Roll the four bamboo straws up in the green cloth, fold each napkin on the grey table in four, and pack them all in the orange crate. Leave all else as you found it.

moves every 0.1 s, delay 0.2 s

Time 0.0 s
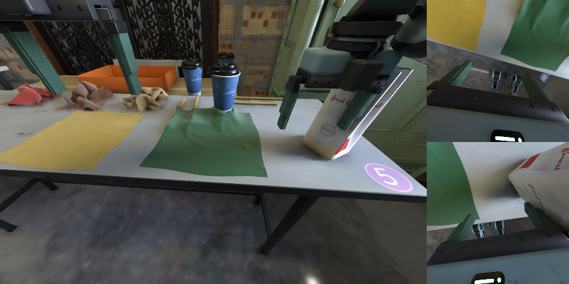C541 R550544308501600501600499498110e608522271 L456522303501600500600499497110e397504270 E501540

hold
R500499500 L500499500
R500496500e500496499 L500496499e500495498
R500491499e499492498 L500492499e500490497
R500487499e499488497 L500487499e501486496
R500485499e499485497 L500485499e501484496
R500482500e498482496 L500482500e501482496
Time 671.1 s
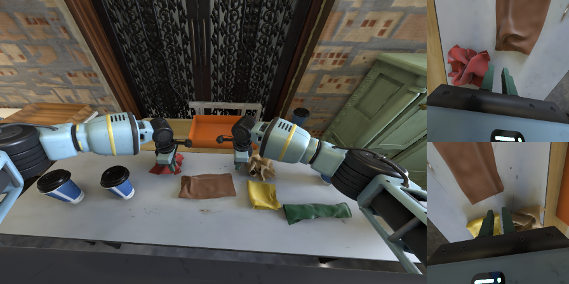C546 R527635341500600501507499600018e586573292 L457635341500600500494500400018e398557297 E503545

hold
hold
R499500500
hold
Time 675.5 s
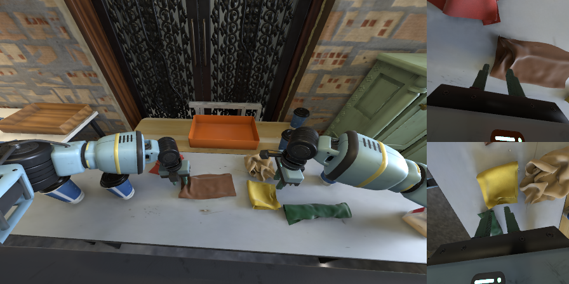C546 R562628315500600500506500600028e623569269 L465646329504600500600496505038e398567294 E503545

L509527500e514512504
L507527500
L502517501
L500513500
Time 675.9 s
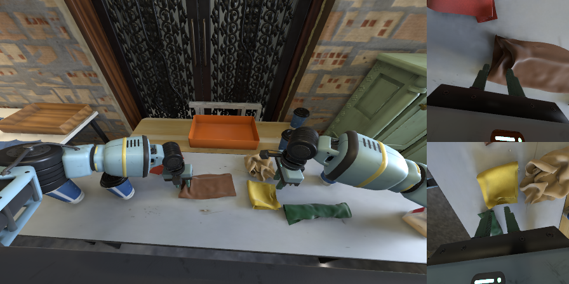C546 R562628315500600500506500600028e623569269 L467652329504600500600496505038e401570295 E503545

L500512500
L500508500
L500502500
hold
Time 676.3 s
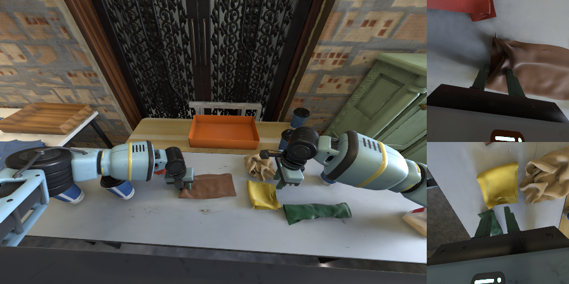C546 R562628315500600500506500600028e623569269 L467659329504600500600496505038e403573295 E503545

hold
L500501500500500500495
L501501500
L503501500500500500493
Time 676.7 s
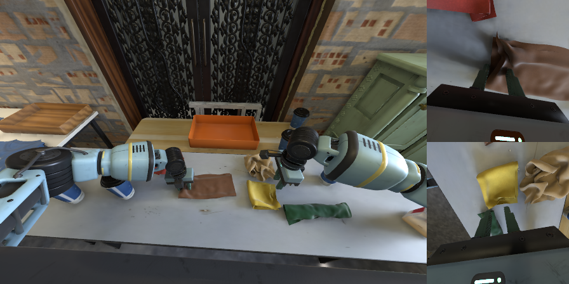C546 R562628315500600500506500600028e623569269 L467659329504600500600496505038e403573295 E503545

L504501500
L503501500500500500496
L502501500
L502501500500500500495
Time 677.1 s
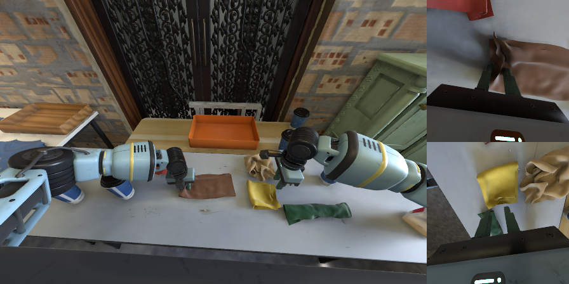C546 R562628315500600500506500600028e623569269 L468659329503600500600497505027e404573296 E503545

L503501500
L502501500500500500496
L502501500
L503501500500500500496
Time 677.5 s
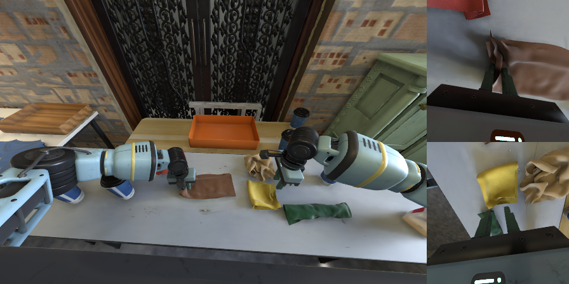C546 R562628315500600500506500600028e623569269 L469659329504600500600496505018e405574296 E503545

L503501500
L503502500499500500497
L503502500
L502502500
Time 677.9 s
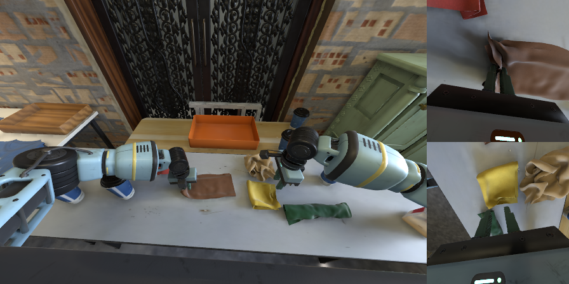C546 R562628315500600500506500600028e623569269 L470659329504600500600496505010e405574296 E503545

L502502500
L502502500
hold
hold
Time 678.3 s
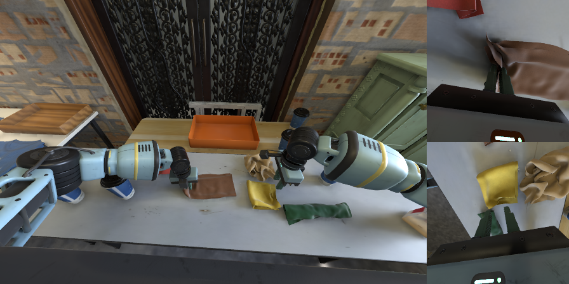C546 R562628315500600500506500600028e623569269 L472659330504600500600496505008e407574296 E503545

hold
L500493499
L501485500
L503482501
